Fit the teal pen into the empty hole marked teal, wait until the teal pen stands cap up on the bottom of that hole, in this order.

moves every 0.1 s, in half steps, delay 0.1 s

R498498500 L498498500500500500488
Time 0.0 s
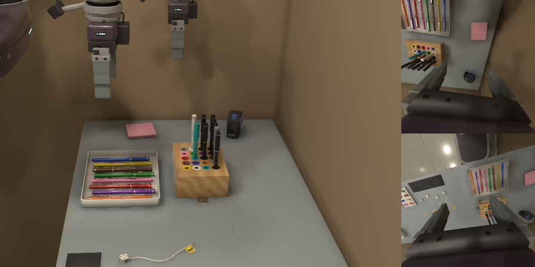C527 R459600494501600500496500600094e425483483 L490610578500600500496500600094e445499573

L501500490
L504502472500500500489
L509506450500498500500
L514508429500498500488
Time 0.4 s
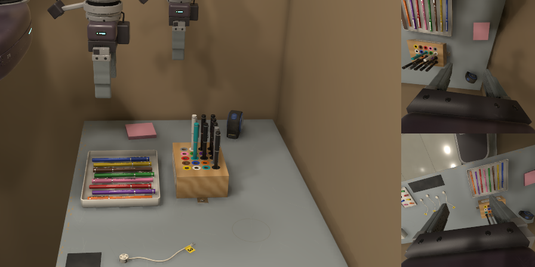C527 R459600494500600500496500600094e425483483 L491611572499600500495500600071e447500570

L519510413500498500500
L521512407500498498489
L519514405498496498500
L519516407498496500488
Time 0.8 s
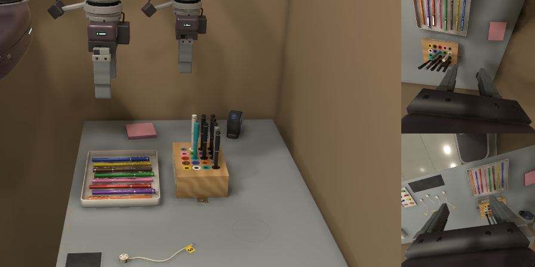C527 R459600494500600500496500600094e425483483 L496614552500600501493499600048e450505559

L519522407498498500500
L519528407498498498488
L517536417498498498500
L514546433
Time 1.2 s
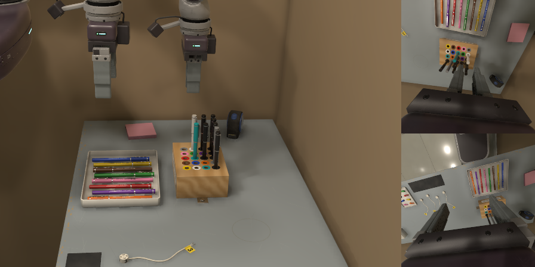C527 R459600494501600500496500600094e425483483 L500621533499600501491499600024e454514547

L511546455
L503538478
L500526494
L498512500
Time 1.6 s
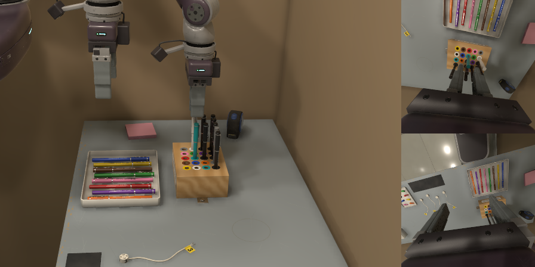C527 R459600494500600500496500600094e425483483 L502630526500600500491500600024e456522543

hold
L498498502
hold
hold
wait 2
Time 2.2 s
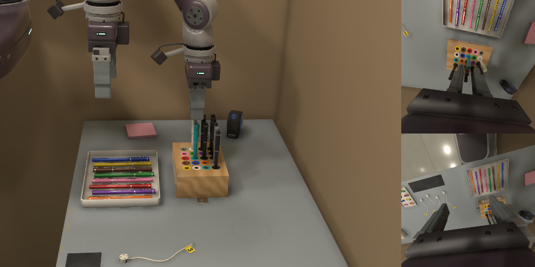C527 R459600494500600500496500600094e425483483 L502630526500600500491500600024e457522543

L496498502
hold
hold
hold
L496508502500498500500
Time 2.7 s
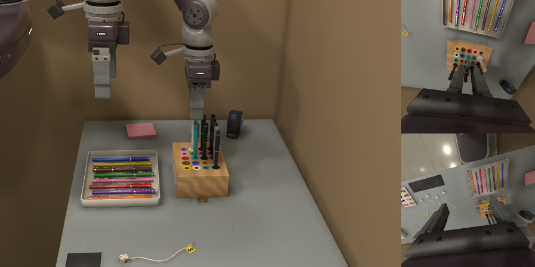C527 R459600494500600500496500600094e425483483 L502630527500600500491500600024e456522543

L496520502
L498532502
L498540502
L498542502
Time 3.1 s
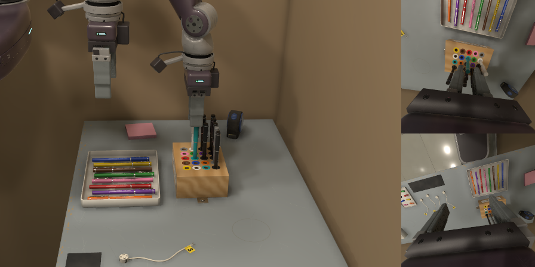C527 R459600494501600500496500600094e425483483 L502637527500600500490500600024e458527543

L498540500
L498530500
L498520502
L498510502
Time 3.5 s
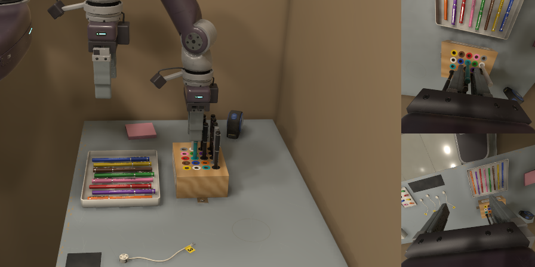C527 R459600494500600500496500600094e425483483 L502645527500600500490500600024e460533542

hold
hold
L498496500500500500476
hold
hold
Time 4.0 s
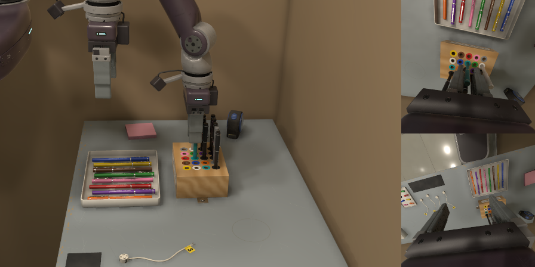C527 R459600494500600500496500600094e425483483 L502645527500600500490500600010e460533542

hold
hold
hold
L498488500
L498474500500502498500
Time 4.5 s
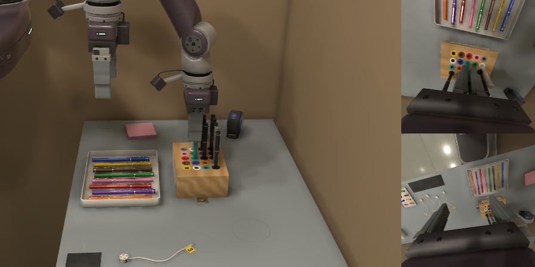C527 R459600494500600500496500600094e425483483 L502644527500600500490500600010e460533542

L498458502
L498448502
L498446502
L498450500
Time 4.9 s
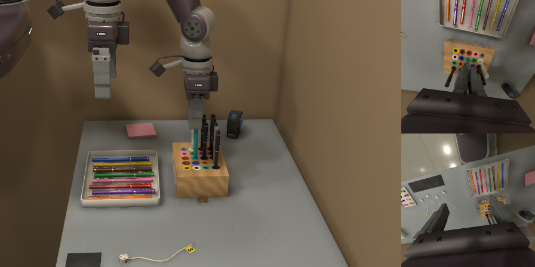C527 R459600494500600500496500600094e425483483 L502634527501600500491500600010e457524543

L505462490
L511476479
L518488467
L522498459
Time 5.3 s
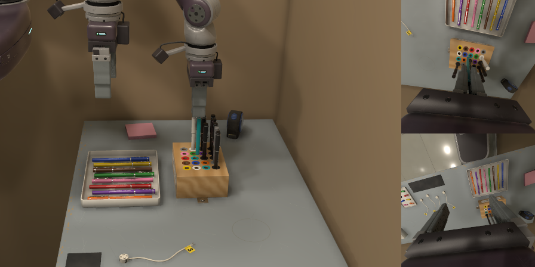C527 R459600494500600500496500600094e425483483 L504628523500600500491500600010e456523541

L522502463
L515504475
L507504488
L500506496
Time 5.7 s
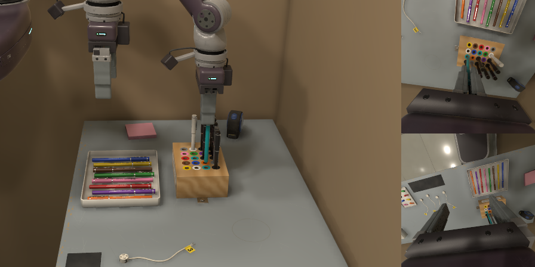C527 R459600494500600500496500600094e425483483 L508629517500600500491500600009e458528538

L498506500
hold
L498502502
hold
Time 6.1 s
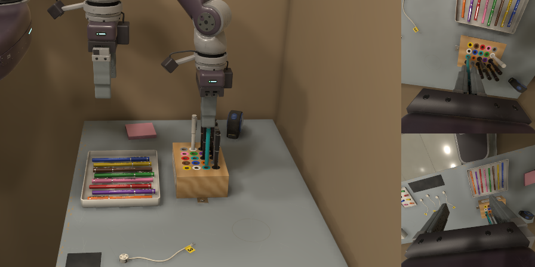C527 R459600494500600500496500600094e425483483 L508631516500600500491500600009e458529538

hold
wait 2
L496502500
L496504500
L498506500
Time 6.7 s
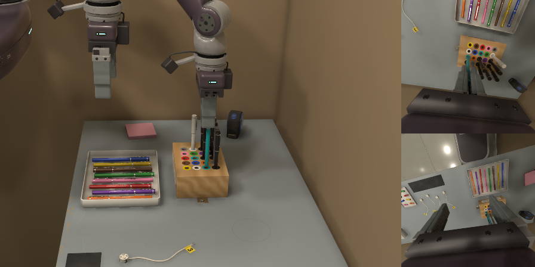C527 R459600494500600500496500600094e425483483 L508632516500600500491500600009e458530538

L498508500
L498512502
L498514502
hold
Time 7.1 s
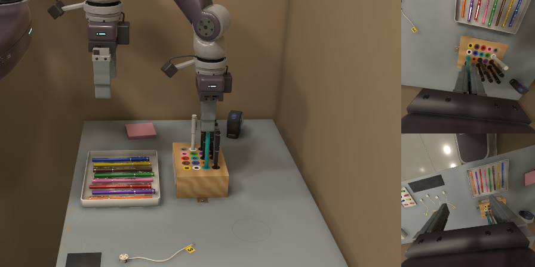C527 R459600494500600500496500600094e425483483 L508634516500600500491500600009e458532537

hold
hold
hold
L498510502
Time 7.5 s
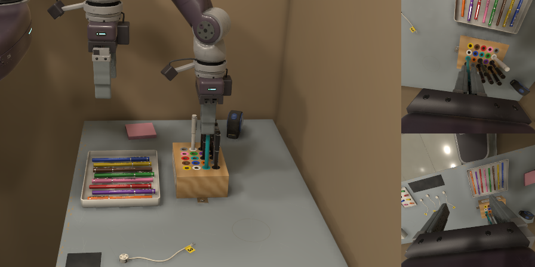C527 R459600494500600500496500600094e425483483 L508635516501600500491500600009e458532537

L498524502
L498534500
L498536500
L498530502
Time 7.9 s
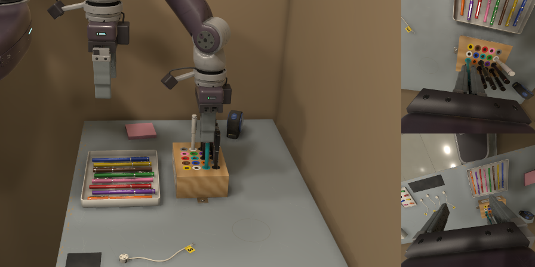C527 R459600494500600500496500600094e425483483 L508642516500600500491500600009e460538537

L498520502
L496512500
L498504500
hold
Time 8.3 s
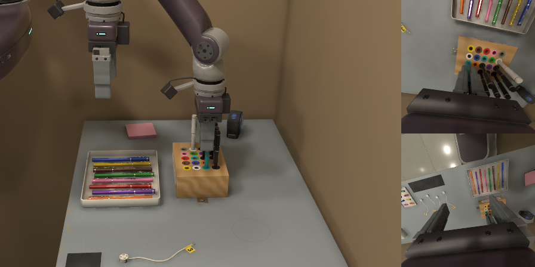C527 R459600494501600500496500600094e425483483 L508645516501600500491500600009e460541537

hold
hold
L498500502500500500517
hold
hold
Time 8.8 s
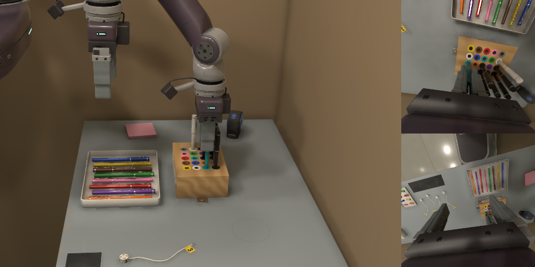C527 R459600494500600500496500600094e425483483 L508645516500600500491500600026e460541537

hold
L496488500
L496474500
L498454502
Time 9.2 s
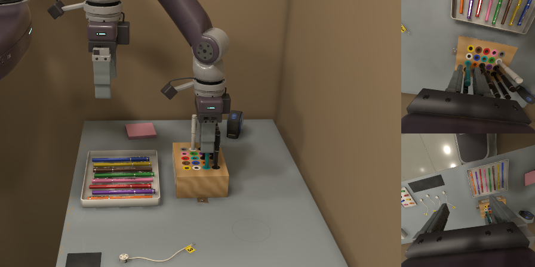C527 R459600494500600500496500600094e425483483 L508644516500600500491500600026e460539537

L498432502
L498420500
L496420500
L498432502
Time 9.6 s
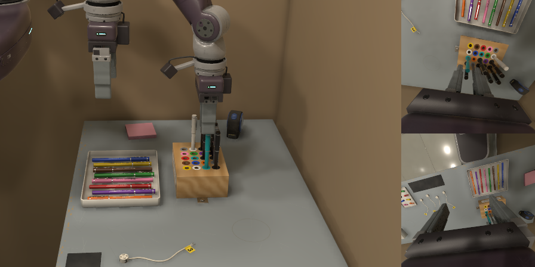C527 R459600494500600500496500600094e425483483 L508629516501600500491500600026e457526538

L498450502
L498470500
hold
hold
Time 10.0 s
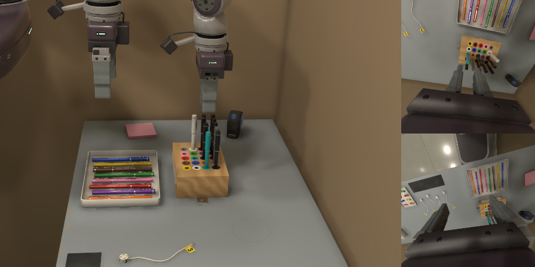C527 R459600494500600500496500600094e425483483 L508620516501600500491500600026e455522539

L498498502
hold
hold
hold
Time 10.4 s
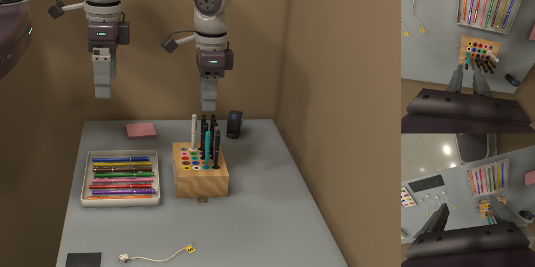C527 R459600494500600500496500600094e425483483 L508620516500600500491500600026e455522539

hold
hold
hold
hold
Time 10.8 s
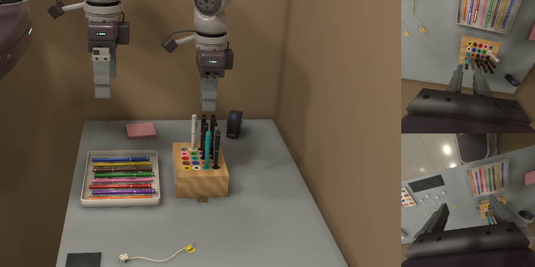C527 R459600494500600500496500600094e425483483 L508620516500600500491500600026e455522539

hold
hold
hold
hold
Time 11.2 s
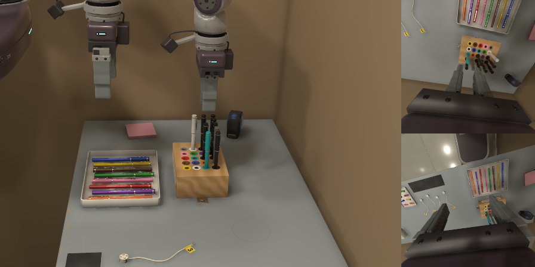C527 R459600494500600500496500600094e425483483 L508620516500600500491500600026e455522539

hold
hold
hold
hold
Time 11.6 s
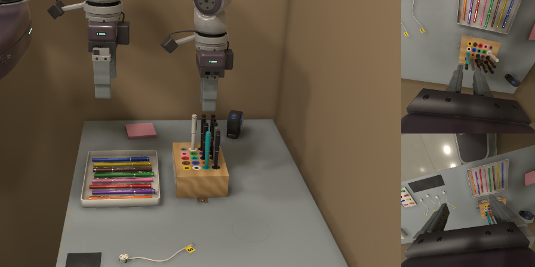C527 R459600494500600500496500600094e425483483 L508620516500600500491500600026e455522539

done
